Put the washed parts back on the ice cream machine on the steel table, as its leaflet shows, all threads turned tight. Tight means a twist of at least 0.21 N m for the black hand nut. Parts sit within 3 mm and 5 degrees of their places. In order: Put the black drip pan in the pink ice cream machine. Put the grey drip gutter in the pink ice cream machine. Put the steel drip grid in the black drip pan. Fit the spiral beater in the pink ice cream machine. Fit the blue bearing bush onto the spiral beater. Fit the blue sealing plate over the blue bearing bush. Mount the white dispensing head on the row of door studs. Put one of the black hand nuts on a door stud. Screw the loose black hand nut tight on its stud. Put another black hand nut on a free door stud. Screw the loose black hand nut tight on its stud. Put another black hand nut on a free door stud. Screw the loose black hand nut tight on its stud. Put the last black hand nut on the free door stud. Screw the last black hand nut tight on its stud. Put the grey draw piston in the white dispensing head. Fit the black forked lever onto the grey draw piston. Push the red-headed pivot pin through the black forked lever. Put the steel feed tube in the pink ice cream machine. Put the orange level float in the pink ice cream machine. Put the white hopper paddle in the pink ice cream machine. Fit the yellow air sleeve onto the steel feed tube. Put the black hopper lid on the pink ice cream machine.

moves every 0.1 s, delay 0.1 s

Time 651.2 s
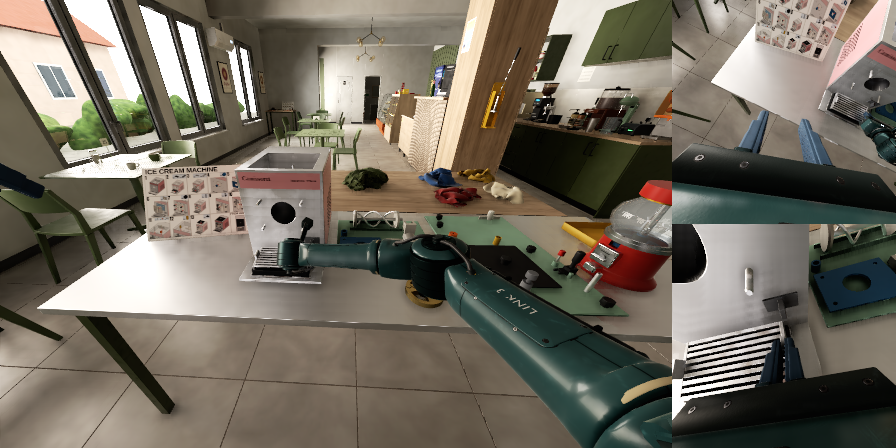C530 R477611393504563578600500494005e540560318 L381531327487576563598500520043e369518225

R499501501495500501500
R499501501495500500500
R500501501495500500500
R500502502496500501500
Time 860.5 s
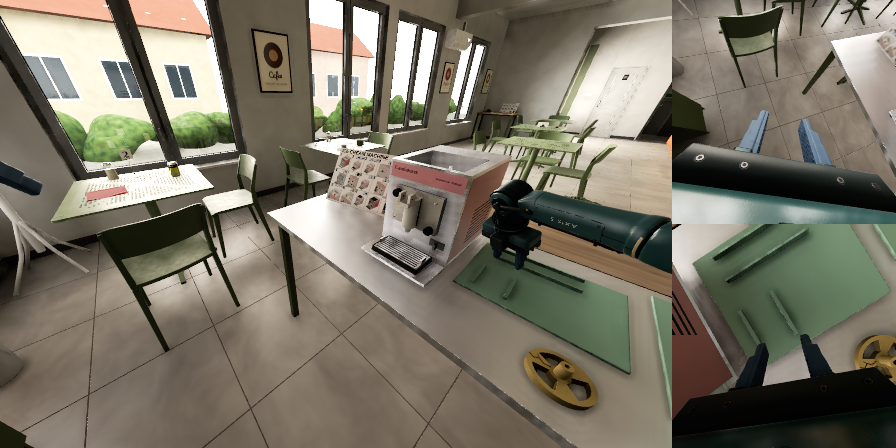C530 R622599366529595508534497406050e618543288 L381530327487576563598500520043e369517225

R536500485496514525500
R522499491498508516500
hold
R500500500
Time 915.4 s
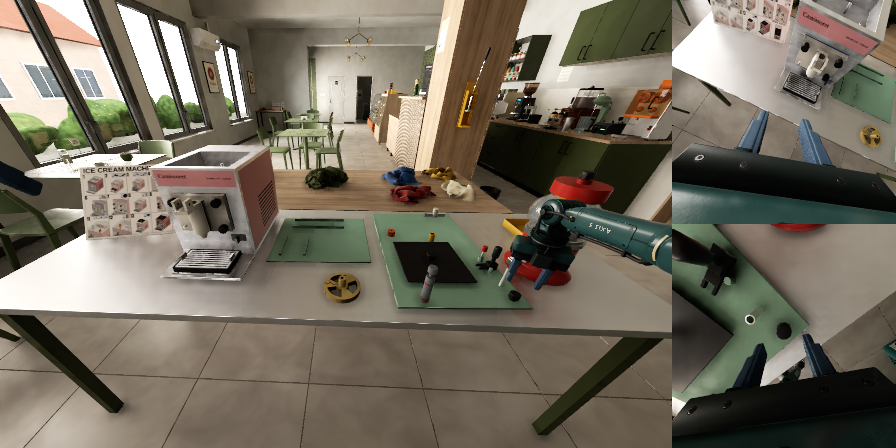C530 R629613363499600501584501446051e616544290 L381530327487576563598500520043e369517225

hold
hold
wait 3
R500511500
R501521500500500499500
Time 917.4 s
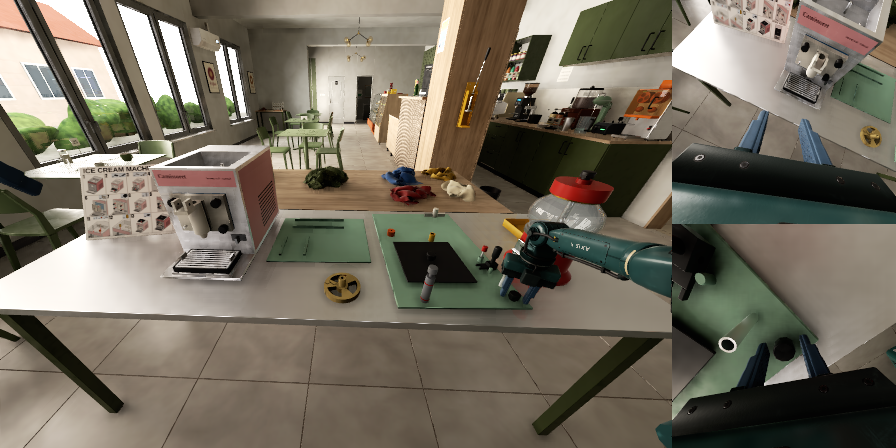C530 R629628363500600501585500447034e613550293 L381530327487576563598500520043e369517225

hold
hold
hold
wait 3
R500488500
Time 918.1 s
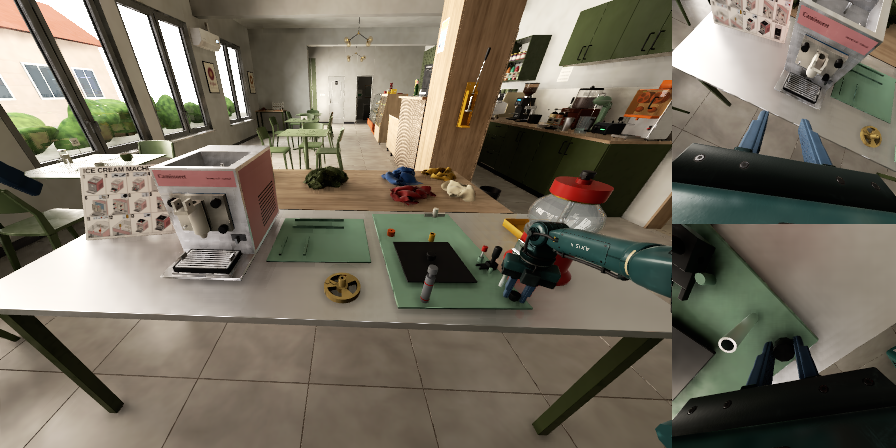C530 R629628363500600500585500447027e613550293 L381530327487576563598500520043e369517225

R500476500500501500500
R496472500
R489474501501500499500
R471475503505499496500
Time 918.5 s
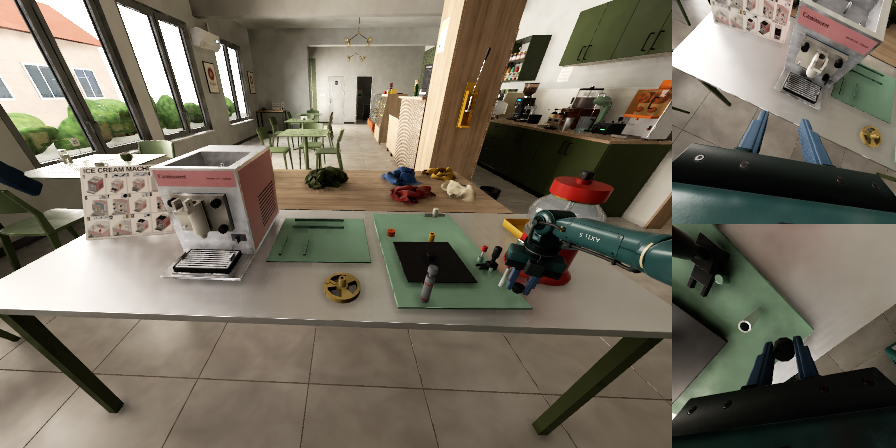C530 R626617363501600502584500446027e616546290 L381530327487576563598500520043e369517225

R454477505508499493500
R446477506510499492500e504487493
R445477506510498492500e500489500
R445478505509498492500e496493505
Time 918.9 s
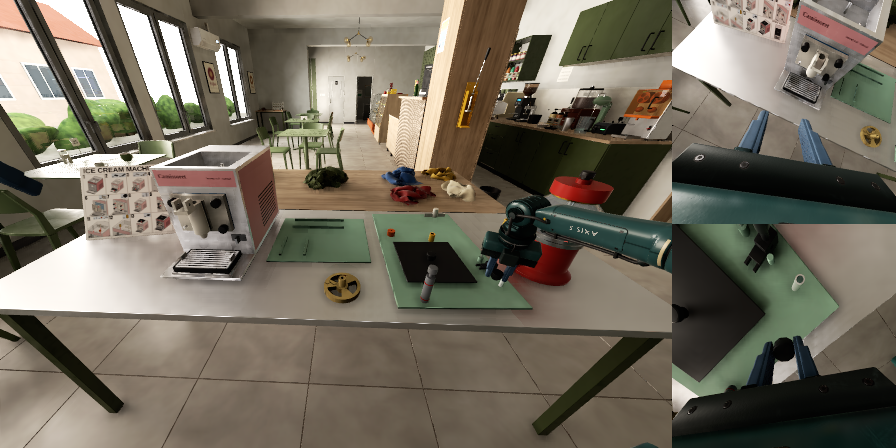C530 R605607366513598516585497448027e619541286 L381530327487576563598500520043e370517225

R445478505509498492500e491493512
R446478506510499492500e487490516
R446477506510499492500e482488521
R445477506510498492500e477487524
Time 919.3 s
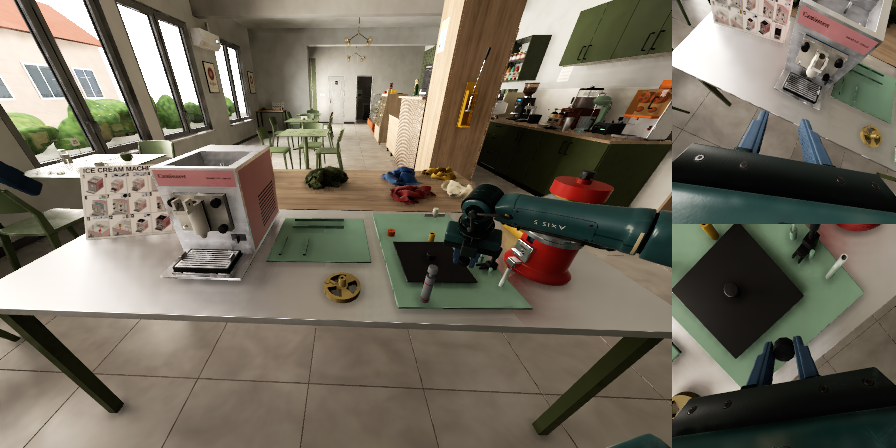C530 R581597368525592530586494449027e613537293 L381530327487576563598500520043e369517225

R444477506510498492500
R445477505509499492500
R444476506510499492500
R445477506510498491500
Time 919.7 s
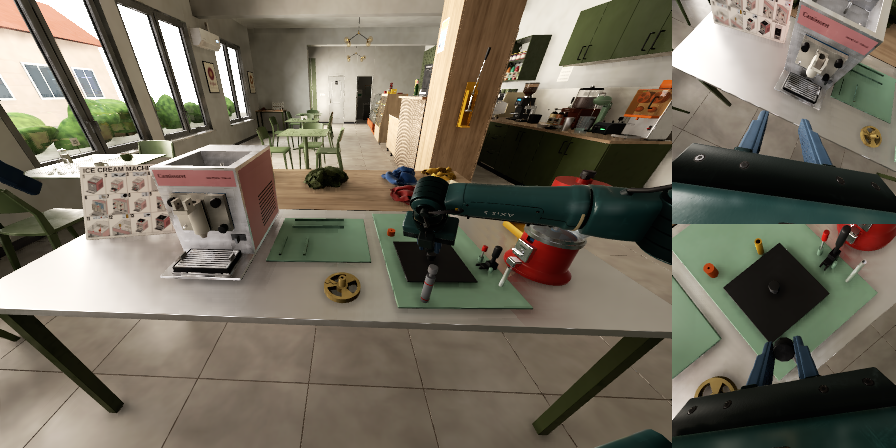C530 R553585371536581546586490450027e598531306 L381530327487576563598500520043e370517225

R445478506510498491500
R445484507512498490500e447488523
R447493510515497488500e441493521
R449505513519496484500
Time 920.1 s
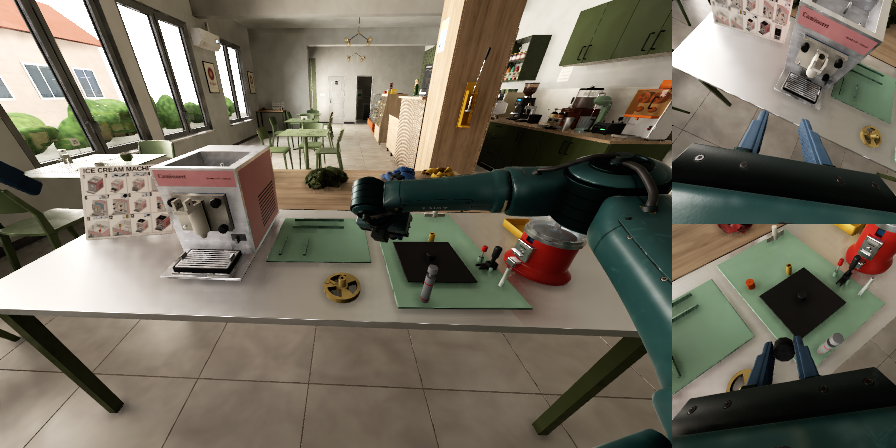C530 R532580374545566559586486450027e575527316 L381530327487576563598500520043e369517225

R450515515521496482500
R450520517523496481500
R450521516524496480500
R452520514523496481500
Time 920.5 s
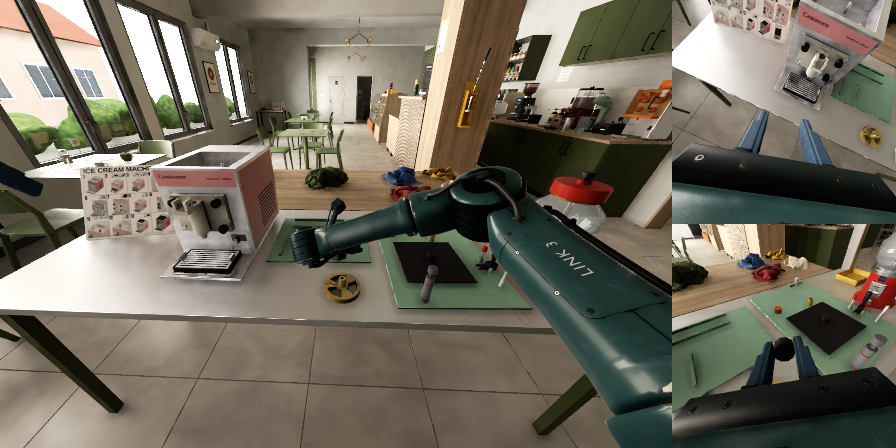C530 R510587381556527578583478448027e542538320 L381531327486576563598500520043e369518225

R455519513520496483500
R468513509514497488500
R486505503506498494500
hold
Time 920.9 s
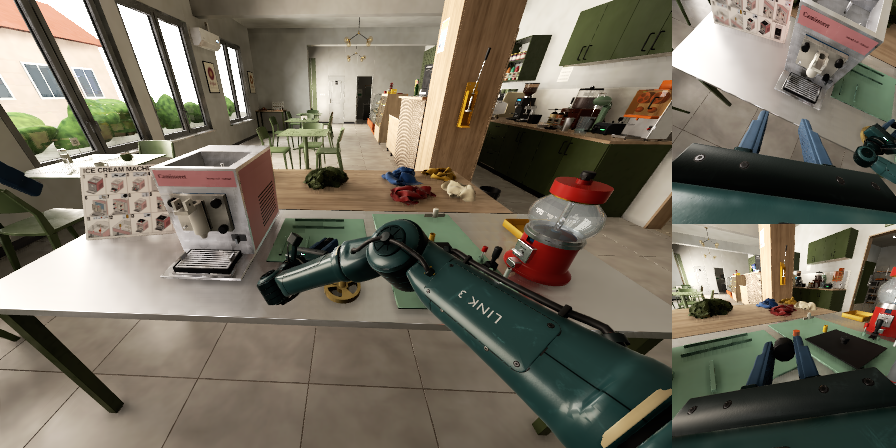C530 R496593385556500583580475446027e523552314 L381531327487576563598500520043e370518225

R502501501500499500500
hold
hold
B502501504
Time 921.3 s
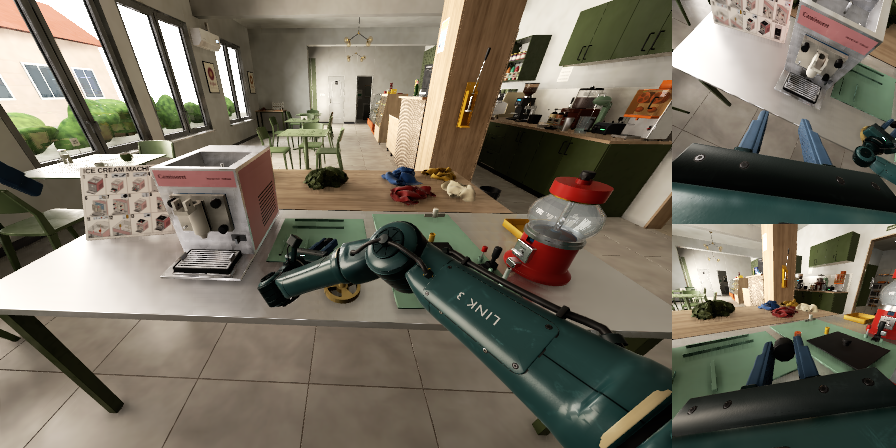C530 R496593385555500584581475447027e523552314 L381531327487576563598500520043e369518225

B507504515
B515508529
B522513543
B527516554
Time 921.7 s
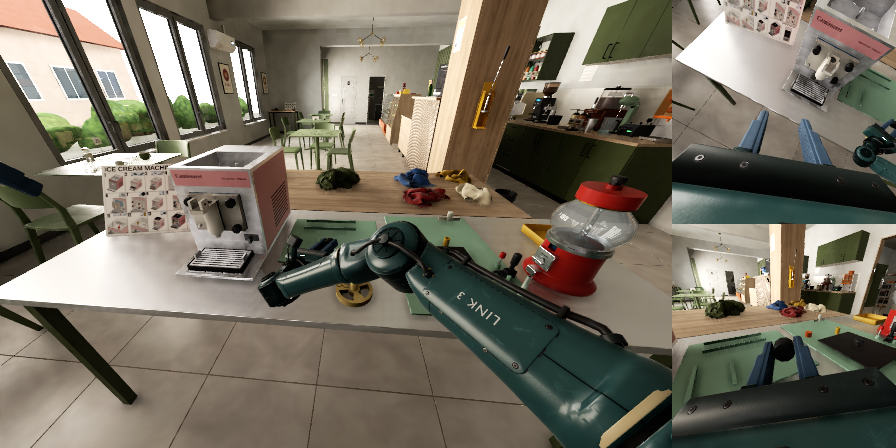C530 R496593385555500584581475447027e523552314 L381530327486576563598501520043e369518225

B531519563
B534521569
B535522571
B535522571
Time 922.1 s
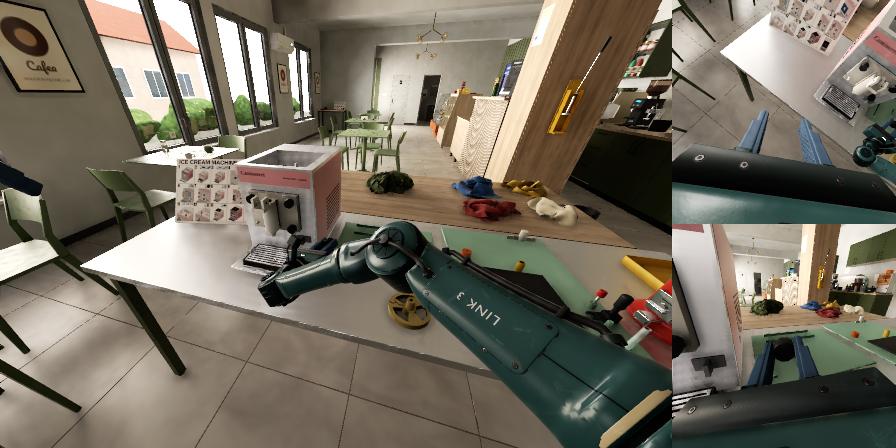C530 R496593385555500583581475447027e523552314 L381531327487576563598500520043e369518225

B533521568
B530519563
B526516554
B521512541
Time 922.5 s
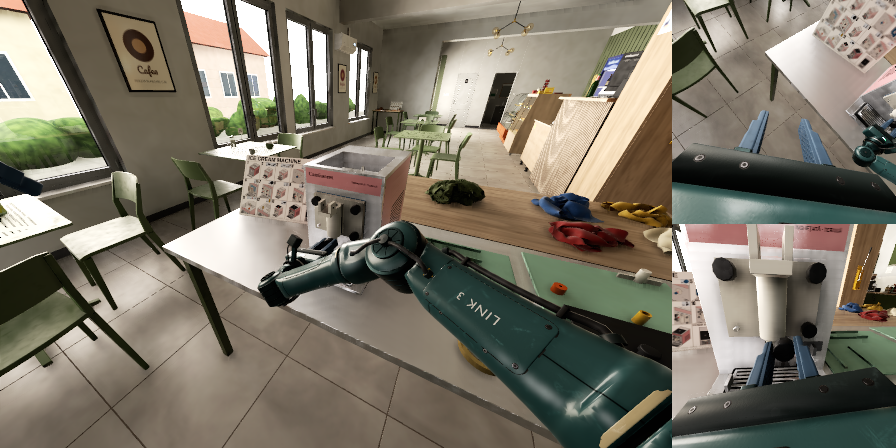C530 R497593385555500583581475447027e526552312 L381531327487576563598500520043e371518226

B515508529
B507504515
hold
hold
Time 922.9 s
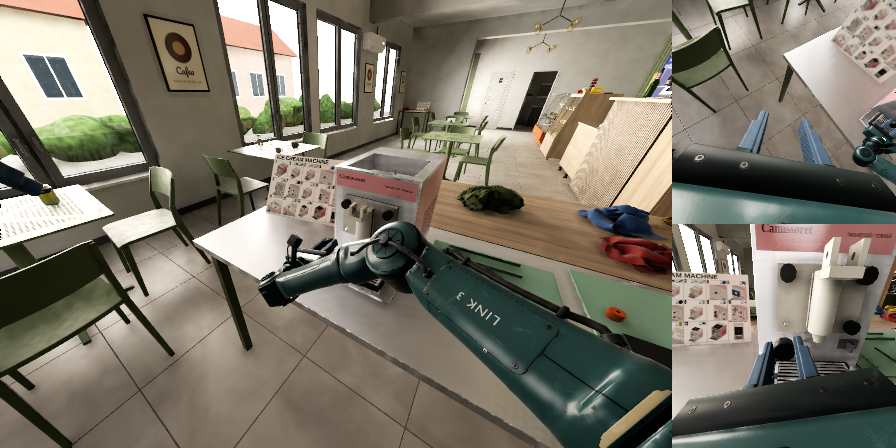C530 R496593385555500583581475447027e523552314 L381531327487576563598500520043e370518225

hold
hold
hold
hold
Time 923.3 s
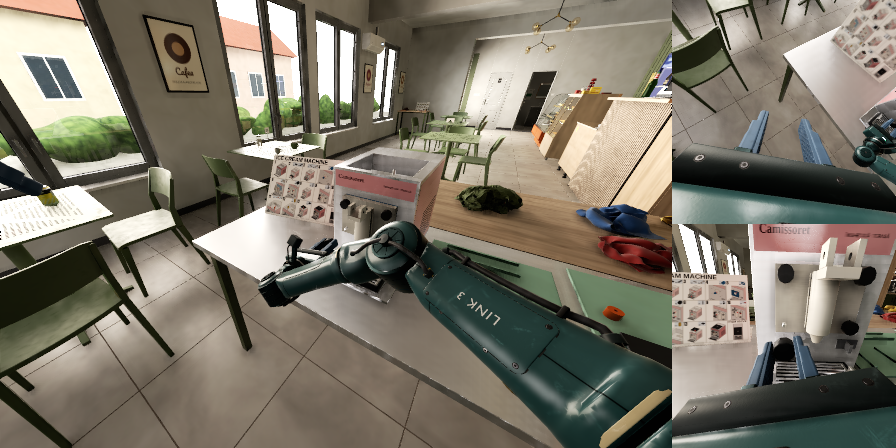C530 R496593385555500584581475447027e523552314 L381531327487576563598500520043e369518225

R501500502
R507500510
R513500520
R516500524
R515500522
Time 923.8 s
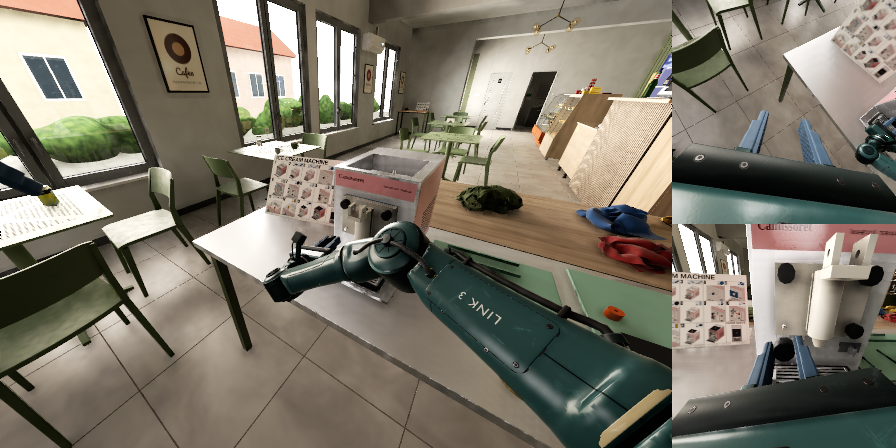C530 R501593392555500583581475447027e525553315 L381530327487576563598500520043e369518225

R509500514
hold
hold
hold
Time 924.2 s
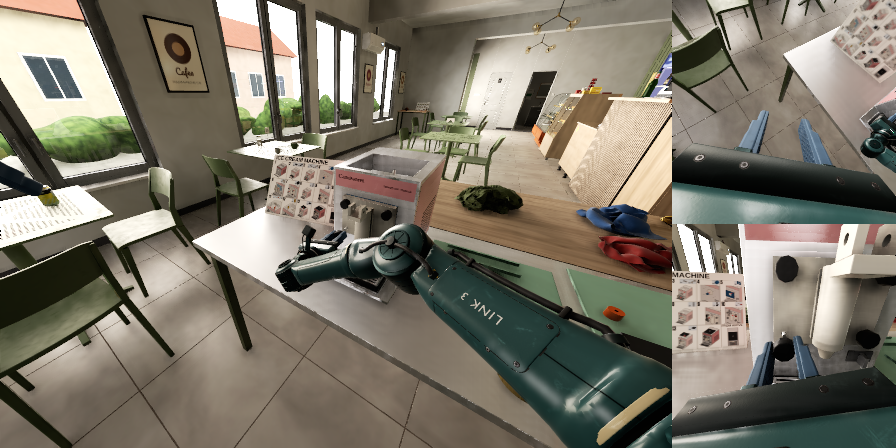C530 R503593396555500584581475447027e526553315 L381531327487576563598500520043e369518225

hold
hold
hold
R501500499
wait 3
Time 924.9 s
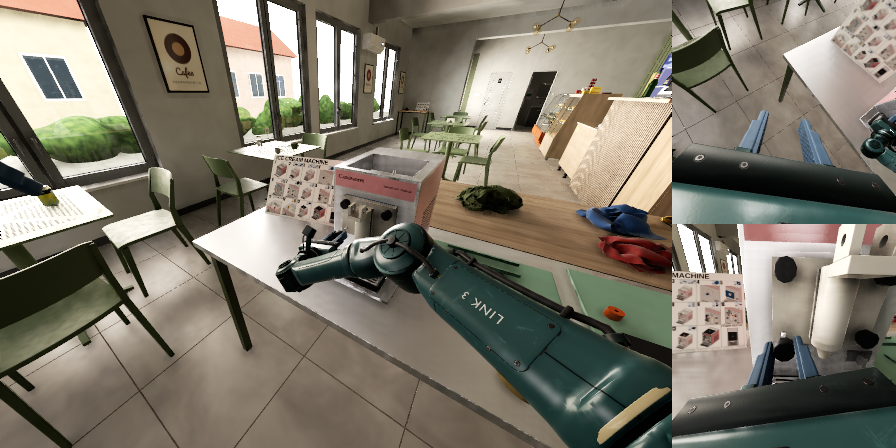C530 R504593396555500584581475447027e527553315 L381531327487576563598500520043e369518225

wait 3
R500500501
R502500503
R503500504
R503500505
R503499505
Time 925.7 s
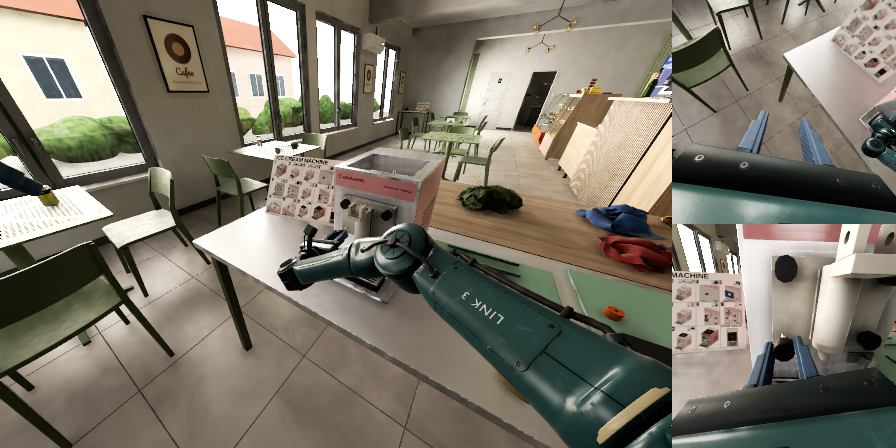C530 R505593397555500583581475447027e527554315 L381531327487576563598500520043e369518225

R502499505
R503500505
R503501505
R503500505
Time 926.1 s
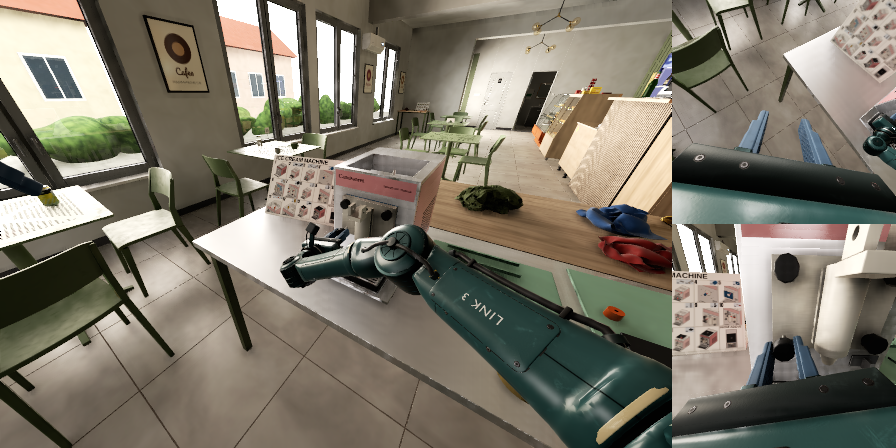C530 R506593400555500583581475447027e527554315 L381531327487576563598500520043e369518225

R503500504
R503500504
R503500505
R503500505
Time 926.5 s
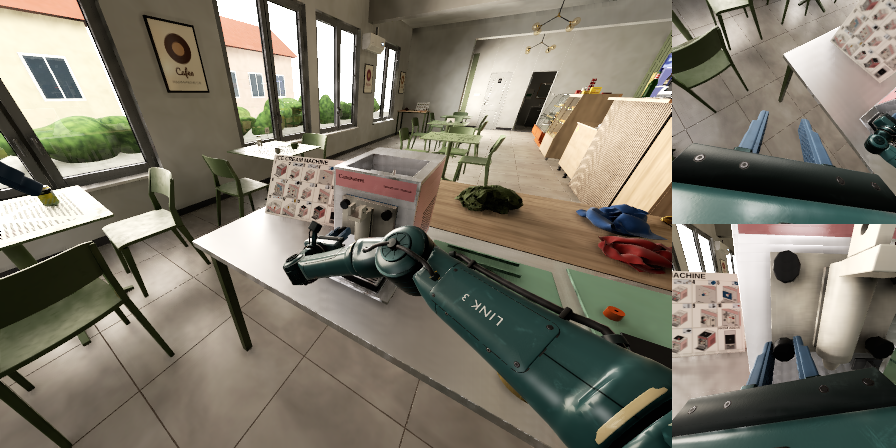C530 R507593402555500583581475447027e527555315 L381531327487576563598500520043e369518225

R503500504
R502500503
hold
hold
R500500500
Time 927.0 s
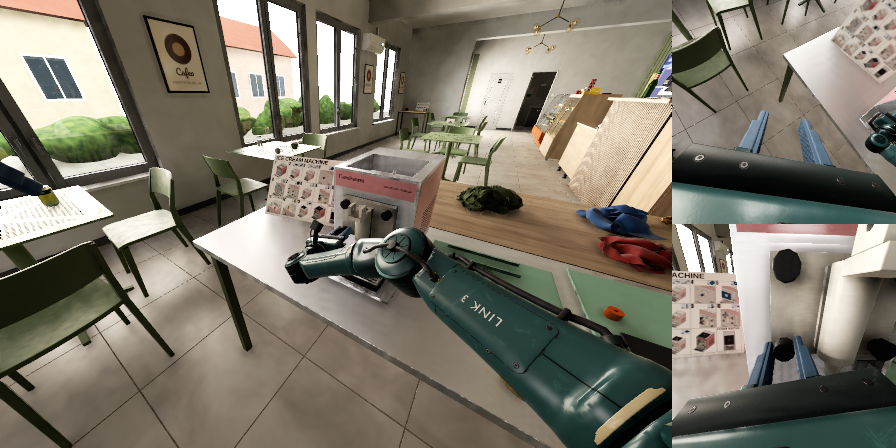C530 R508593402555500583581475447027e527555315 L381530327487576563598500520043e369518225

hold
hold
hold
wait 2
R501500501511500517500
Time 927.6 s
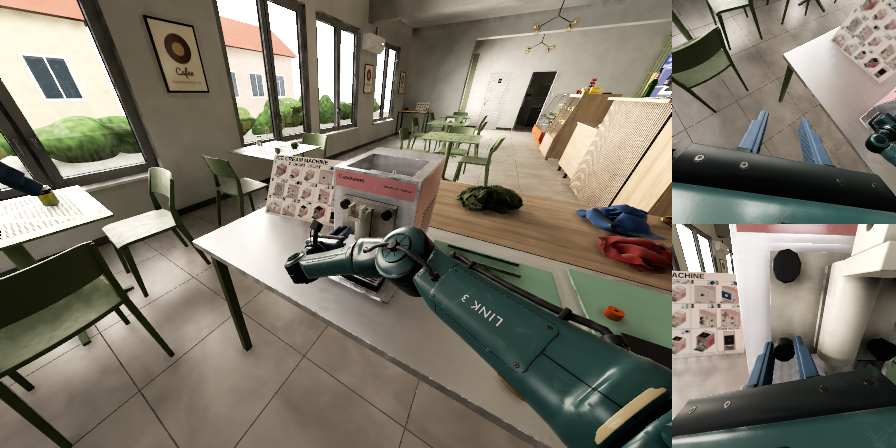C530 R508593402555500583581475447027e527555315 L381531327487576563598500520043e369518225

R501500501522499534500
R501500501527499541500
R500500501527500542500
R500500501526500541500
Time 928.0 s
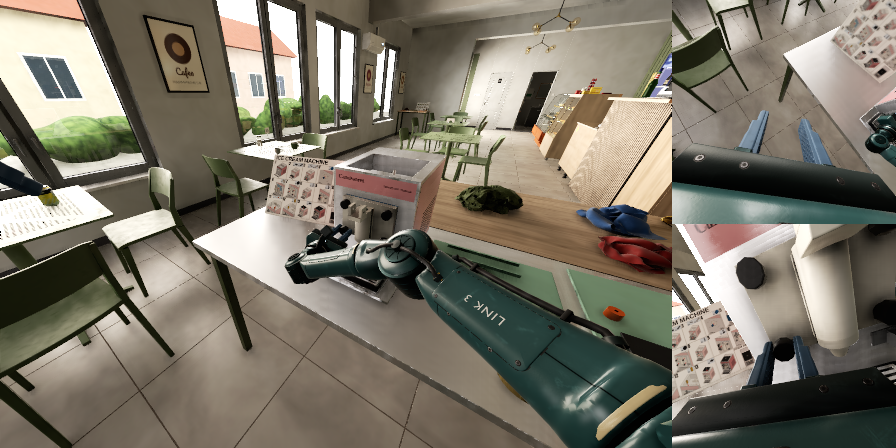C530 R508593402555499583579532448027e529557316 L381531327487576563598500520043e369518225

R500500501525499538500
R500500501516500524500
hold
R500500501501499501500
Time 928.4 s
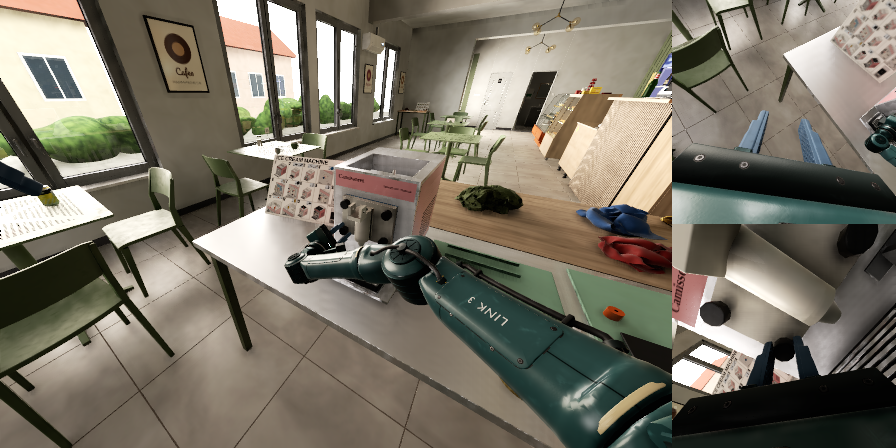C530 R508593402556499583555576464027e530559316 L381530327487576563598500520043e369518225

hold
hold
R500500501486500479510
R500500501473500458507
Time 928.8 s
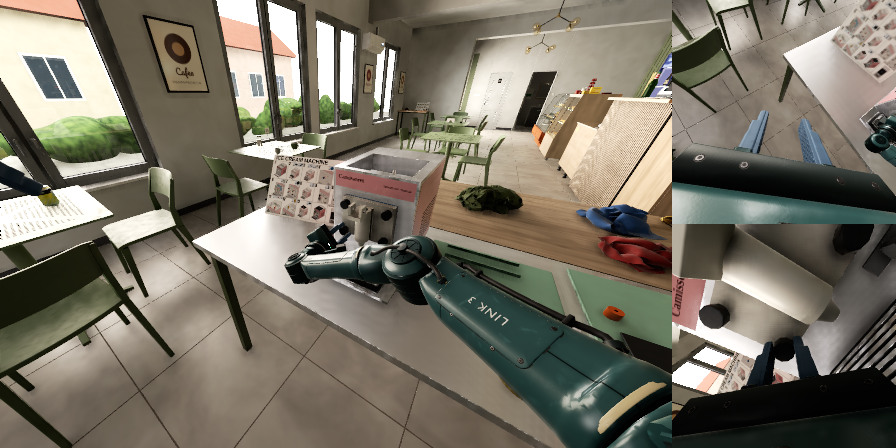C530 R508593402555500583563565458029e530559316 L381530327487576563598500520043e369518225

R500500501468500451500
R500500500468500451500
R500500499469500451500
R500500499468500450500
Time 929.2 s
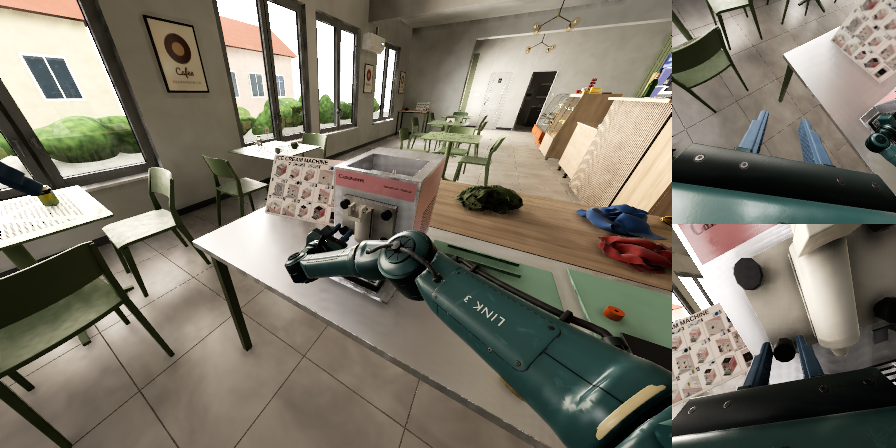C530 R508593402555499583582483446034e528556315 L381531327487576563598500520043e369518225

R500500500468500451500
R500500500468501451500
R500500500468501451500e496498499
R500499500468500451500
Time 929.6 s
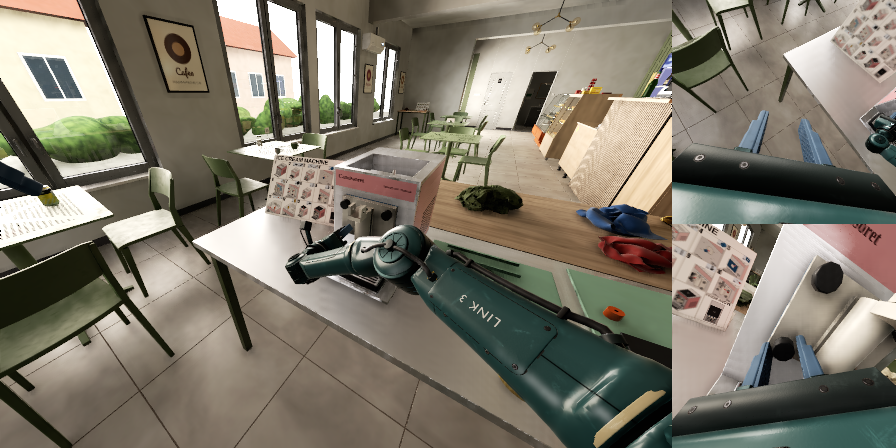C530 R508593402555499583540412473034e526554315 L381530327487576563598500520043e369518225

R500500500468500451500e501501501
R499500500468501451500
R500501500468501451500e500501499
R499499500468500451500
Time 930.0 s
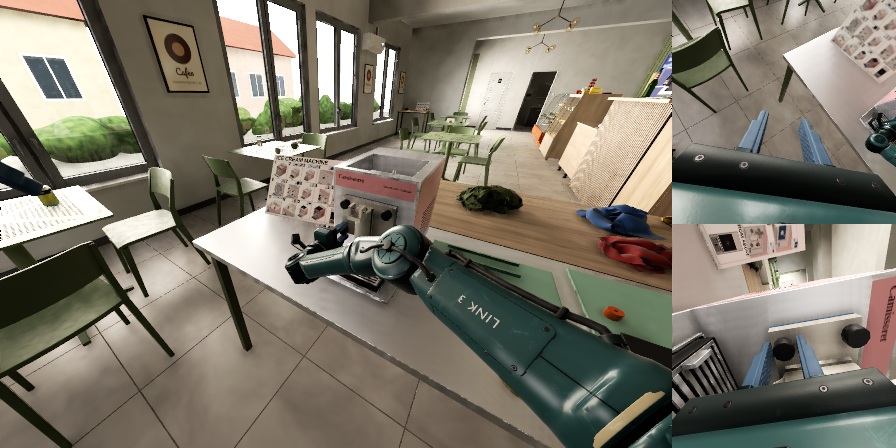C530 R508593402555499583478404514034e525554315 L381531327487576563598500520043e369518225

R501501500467500450500e501500501
R500500500467500450500
R501501500468501451500e501500499
R499499500468500450500e503503501
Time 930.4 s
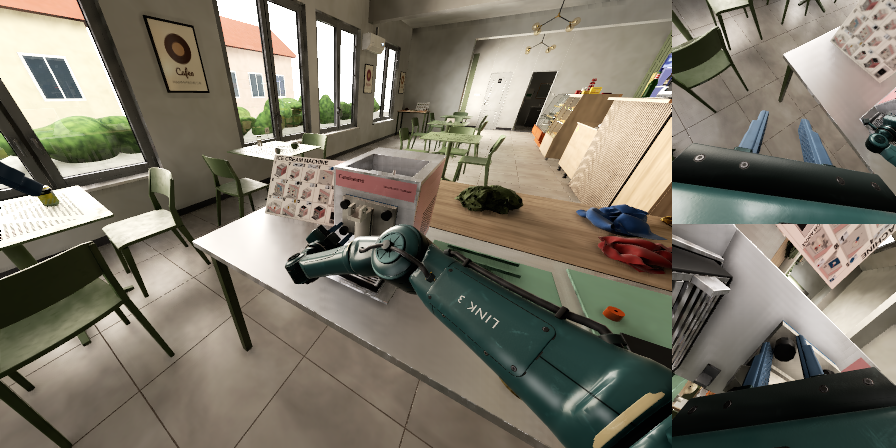C530 R508593402555499583420471553034e525553315 L381531327487576563598500520043e369518225

R500500500468500451500
R500500500468500451500e500501501
R500499500468501451500
R501500500468501451500e499501500
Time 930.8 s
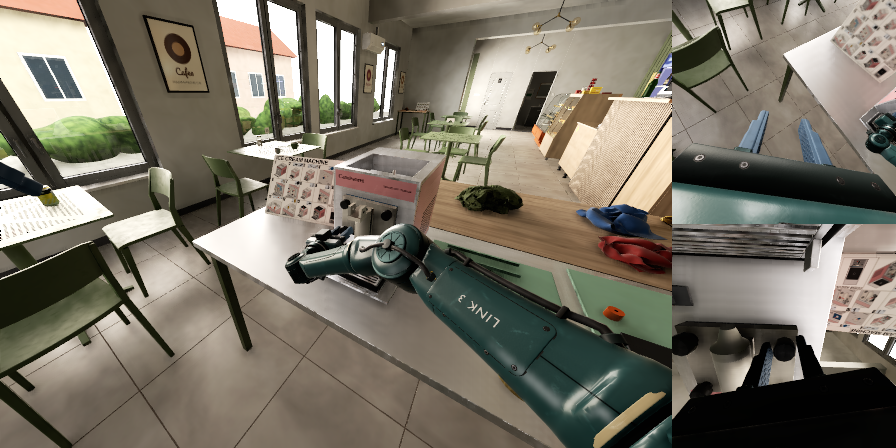C530 R508593402555500583426547549034e526554315 L381531327487576563598500520043e369518225

R499499500468500450500
R500501500473500457466e499502500
R500500500496500493500
R501501500519500530500
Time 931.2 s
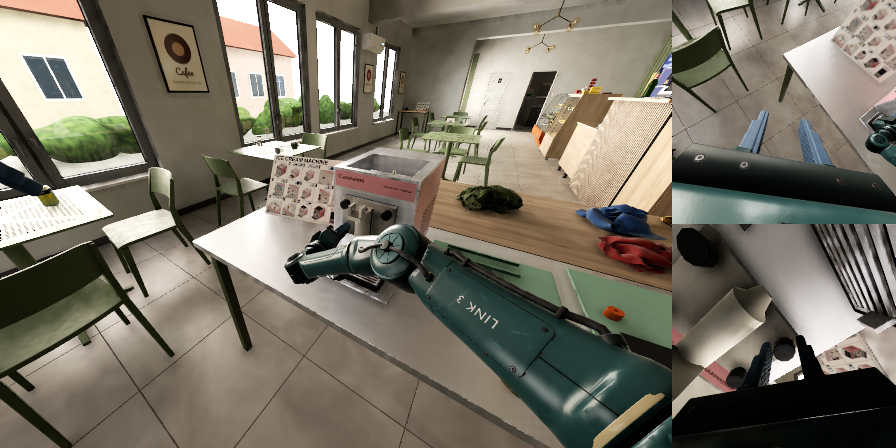C530 R508593402555499583468592522027e526554315 L381531327487576563598500520043e369518225

R501500500530500546500
R501500500532499549500
R500500500532499550500
R500500500532499550500
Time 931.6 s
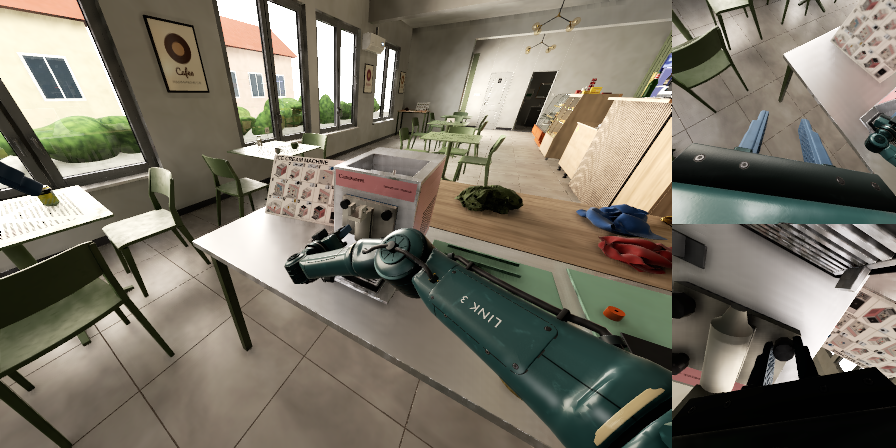C530 R508593402555499583421531553026e528556315 L381531327487576563598500520043e370518225

R500500500531499549500
R500500500531499549500e503503502
R500500500532499549500e500500501
R500500500532499549500e501496500
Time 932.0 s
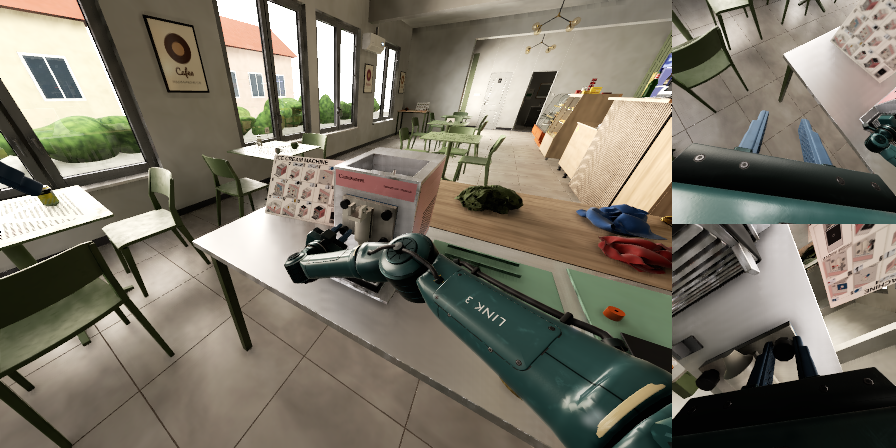C530 R508593402556499583426455550026e529558315 L381530327487576563598500520043e369518225

R500500500532499549500
R500500500533499549500e501500500
R500500501533499549500
R500500501533499548500e499500500
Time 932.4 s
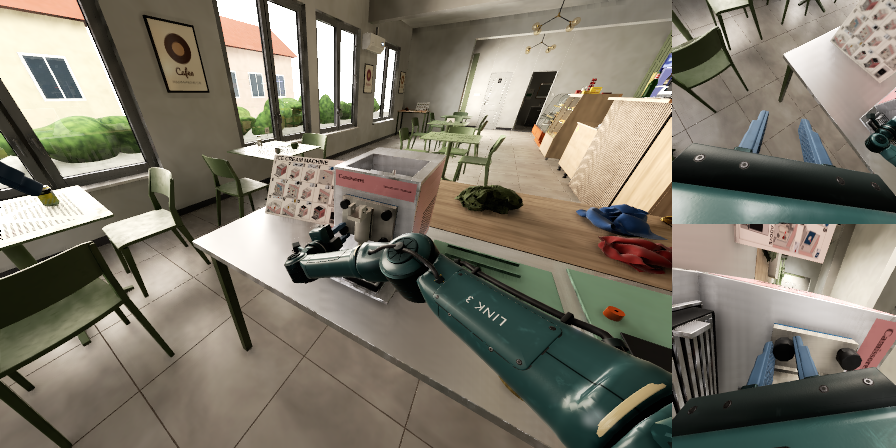C530 R508593402556500583492401506026e529558316 L381531327487576563598500520043e369518225

R500500500533499548500
R500500500533500549500e500498499
R500500500533500549500
R500500500532500548500e499500499
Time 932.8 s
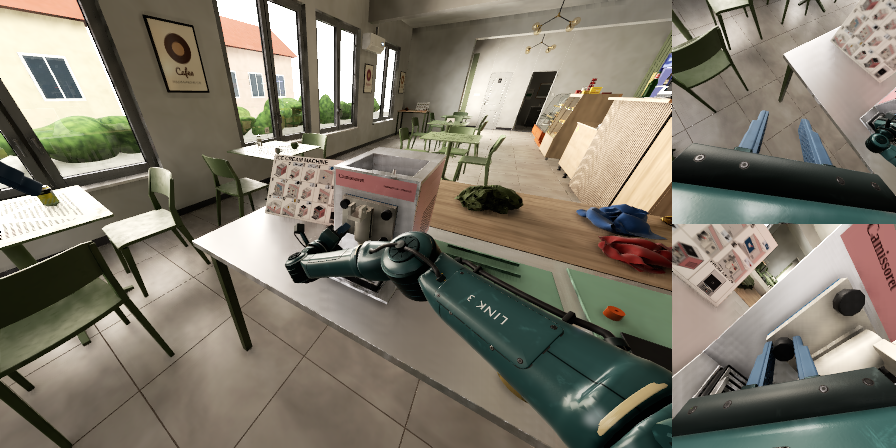C530 R508593402555500584552422466026e530558316 L381530327487576563598500520043e369518225

R501500500532500549500
R500500500532500549500e499501500
R500500500532500549500e498498499
R500500500532500550500
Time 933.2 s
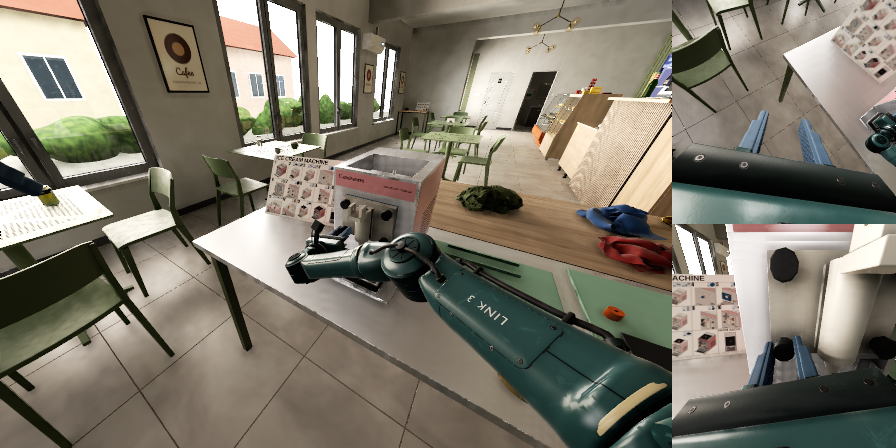C530 R508593402555500584584499445026e529557316 L381531327487576563598500520043e369518225

R500500500532500550500
R501500500530500546500
R501500500518500528500
R501500500506500509500
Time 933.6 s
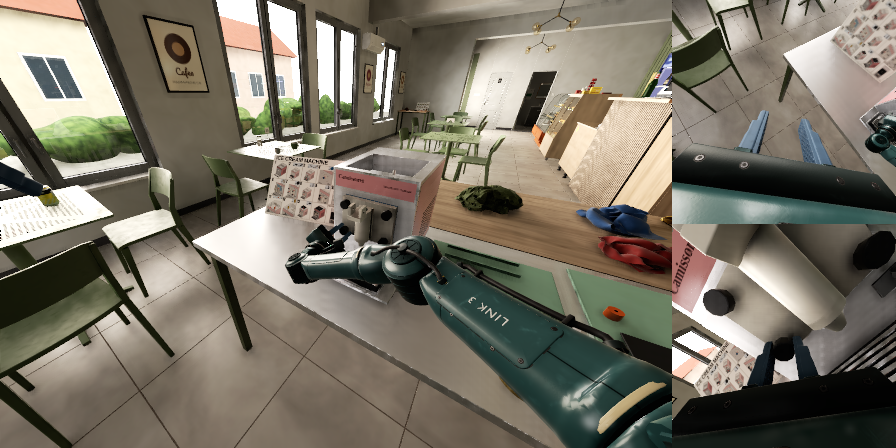C530 R508593402555499583557573463026e531560316 L381531327487576563598500520043e369518225

hold
hold
R500500500487500479510
R500500500473500458508
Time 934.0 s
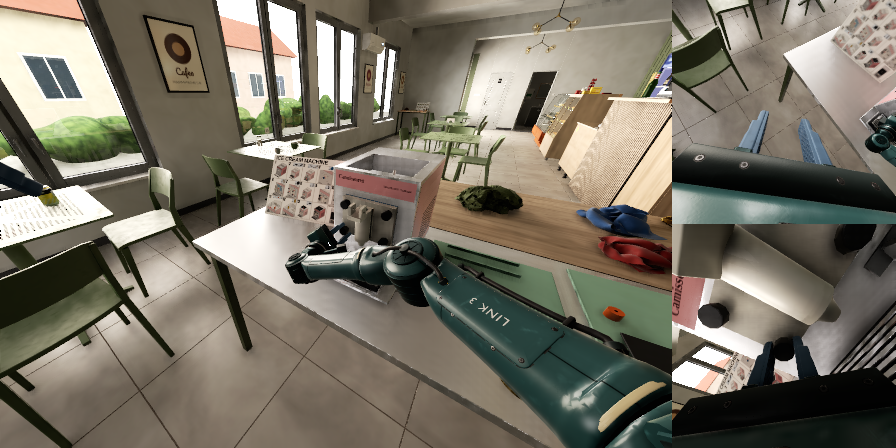C530 R508593402555499583558572462026e531560316 L381531327487576563598500520043e369518225

R500500500469500451500
R500500500468500451500
R500499500468501451500
R500499500468501450500
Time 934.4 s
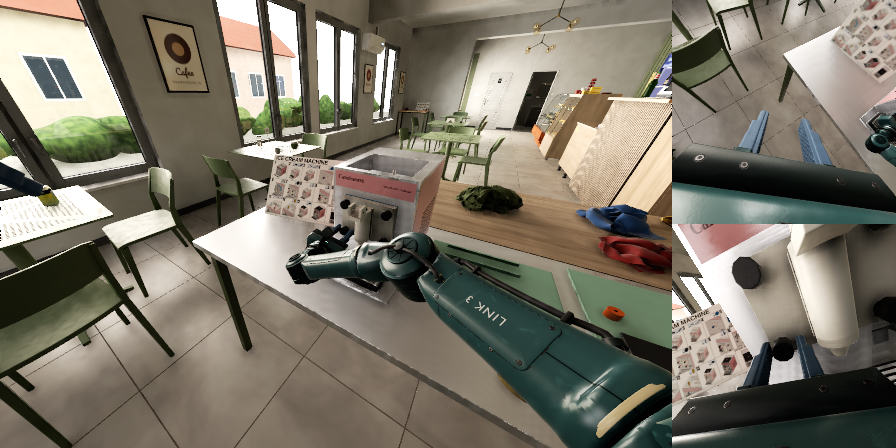C530 R508593402555499584583494445034e528556315 L381531327487576563598500520043e369518225

R500500500468500450500
R500500500468500451500
R500500500468500451500
R500500500468501451500
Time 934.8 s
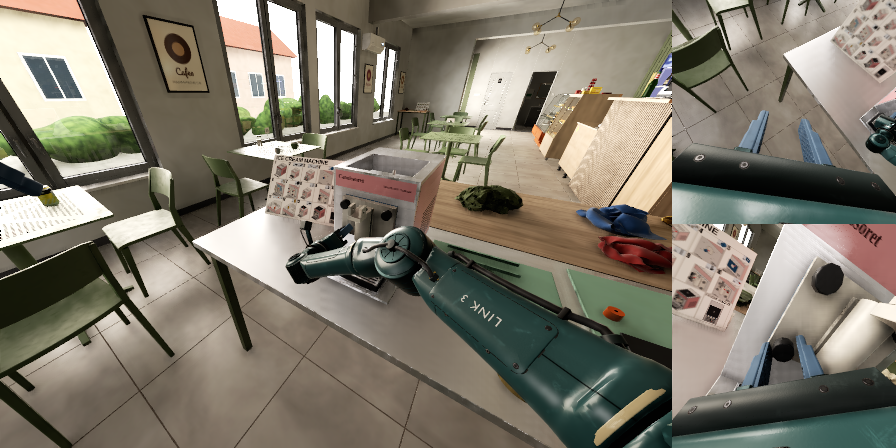C530 R508593402555499584548419468034e526554315 L381531327487576563598500520043e369518225

R500500500468501451500e501502500
R499501500468500452500
R500501500468500451500e500499500
R499499500468500450500
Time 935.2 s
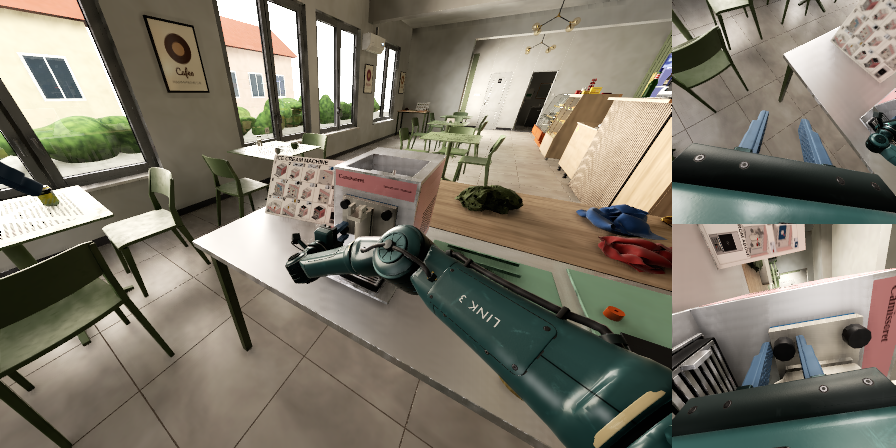C530 R508593402555499584468408521034e526553315 L381530327487576563598500520043e369518225

R500500500469500451500e502500500
R500499500468500451500
R501501500468501450500e501502500
R499500500468500451500
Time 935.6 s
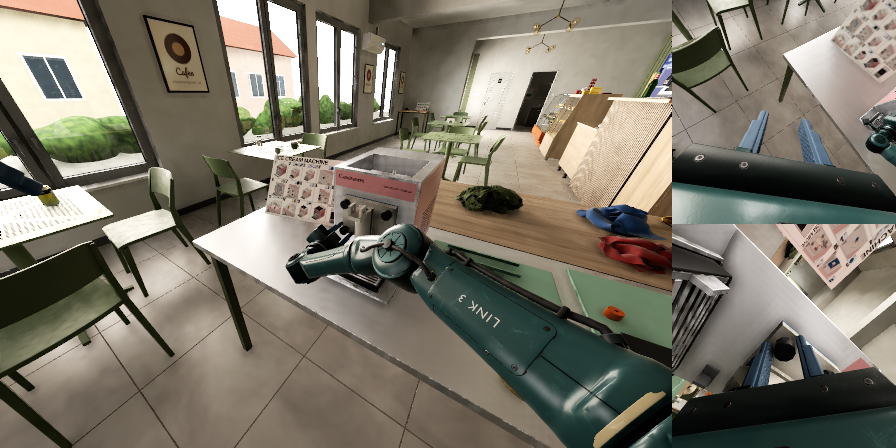C530 R508592402555499584420471552034e526553315 L381530327487576563598500520043e369518225

R500501500468501451500e500503500
R500499500468501450500
R501501500468501450500e501501499
R500499501468500451500
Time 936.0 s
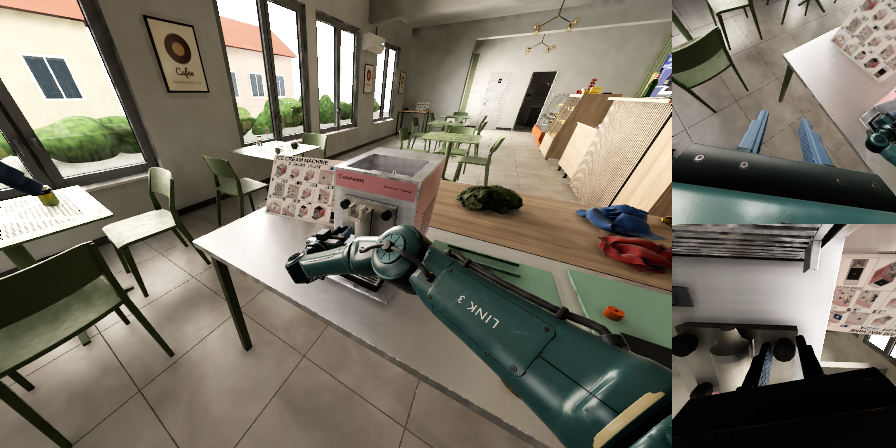C530 R508593402555499583427548549034e525554315 L381530327487576563598500520043e369518225

R501501500468500451500e503500501
R499499500472500457466
R500501500495501493500
R500499500520500530500
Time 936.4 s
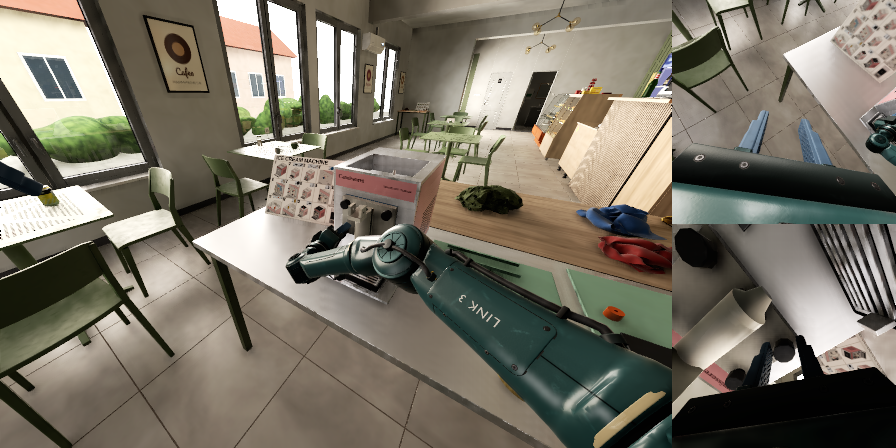C530 R508593403555500583473595518028e526554315 L381531327487576563598500520043e369518225

R500500500530500546500
R500500500532500549500
R500500500532499549500
R500499500532499549500
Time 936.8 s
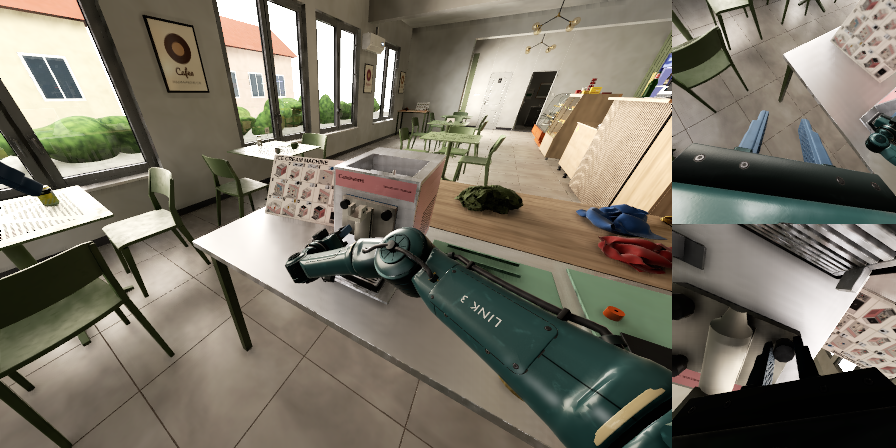C530 R508593403555500583424542550027e528556315 L381531327487576563598500520043e369518225

R500499500532500550500
R500499500532499549500
R500499500533499550500e501500501
R500499500532500549500
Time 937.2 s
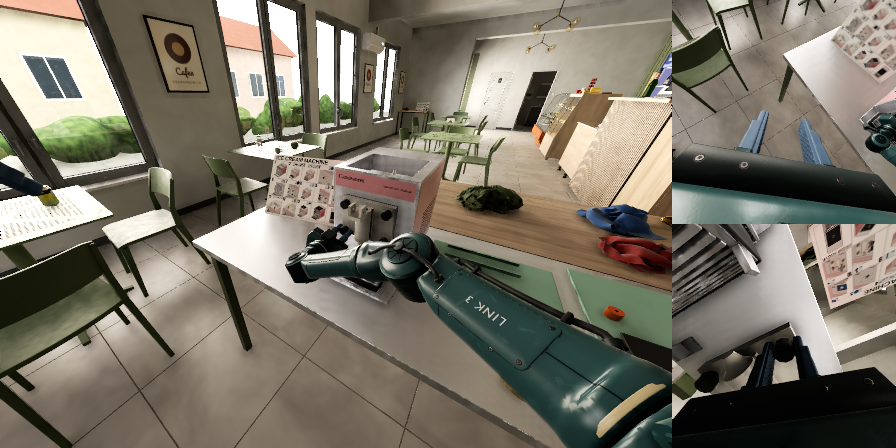C530 R508593403555500583425455549027e529558315 L381531327487576563598500520043e369518225

R500499500532500549500e498499500
R500500499532499549500
R500500499533499549500e500499500
R501500499532500549500
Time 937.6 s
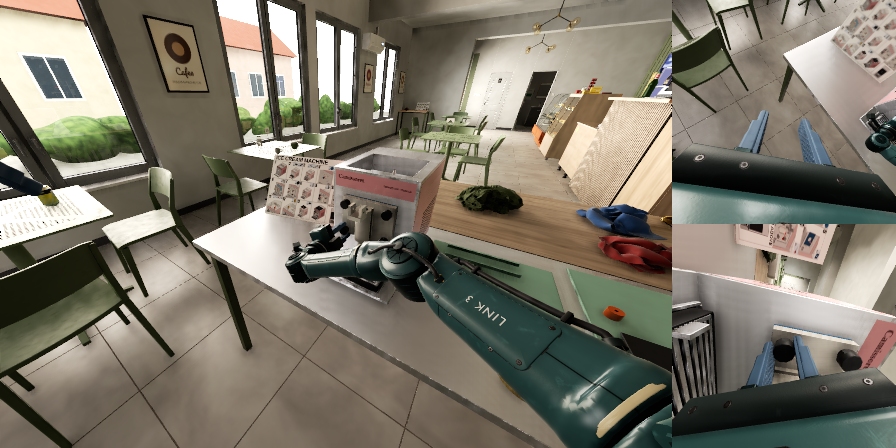C530 R508593403555500584482402512027e530557316 L381531327487576563598500520043e369517225

R501500499532500549500e500499500
R501500499532500549500e498500501
R500500499532500550500e499500500
R500500499532500549500e498502500
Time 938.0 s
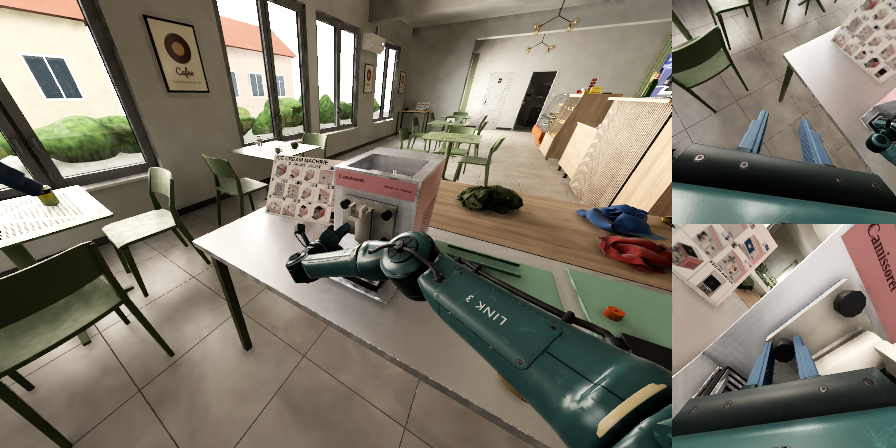C530 R508593403555499584552422465027e530557316 L381531327487576563598500520043e370517225

R500500499532500549500
R500500500532500550500e500498499
R500501500532500550500
R500501500532499549500e500500500
